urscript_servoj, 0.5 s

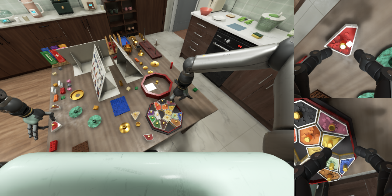R joints 102 34 -127 101 -60 3 -131, 521 -220 112, 1 -3 -100, 27 -96 3, 36, tips 0 -28 145, 23 98 133, 0 26 146, -23 103 129. L joints 93 86 -120 78 -64 5 -116, 360 665 74, -2 1 -100, 95 -32 -2, 35, tips 0 27 145, 23 -102 129, 0 -25 147, -23 -102 129. Torso joints 786. Base. Head 0 56. Camera 126 2 720, 56 0 -83, 0 -100 0
servoj([1.7855, 0.5888, -2.2179, 1.7554, -1.0462, 0.0603, -2.2869]) # right
rq_move(183) # right
set_thumb([0.000, -0.028, 0.145]) # right
set_index([0.023, 0.098, 0.133]) # right
set_middle([0.000, 0.026, 0.146]) # right
set_ring([-0.023, 0.103, 0.129]) # right
servoj([1.6256, 1.5069, -2.0978, 1.3621, -1.1227, 0.0884, -2.0227]) # left
rq_move(184) # left
set_thumb([0.000, 0.027, 0.145]) # left
set_index([0.023, -0.102, 0.129]) # left
set_middle([0.000, -0.025, 0.147]) # left
set_ring([-0.023, -0.102, 0.129]) # left
set_torso([0.786])
set_base([0.000, 0.000, 0.0000])
set_head([-0.0016, 0.9721])

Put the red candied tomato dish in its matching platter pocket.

rq_move(182) # right
set_thumb([0.000, -0.027, 0.145]) # right
set_index([0.023, 0.102, 0.130]) # right
servoj([1.5499, 1.4707, -2.1279, 1.3310, -1.0199, 0.1189, -2.0021]) # left
rq_move(220) # left
set_thumb([0.000, 0.018, 0.145]) # left
set_index([0.023, -0.102, 0.130]) # left
set_middle([0.000, -0.016, 0.147]) # left
set_base([0.000, 0.000, 0.0002])
set_head([0.0007, 0.9699])
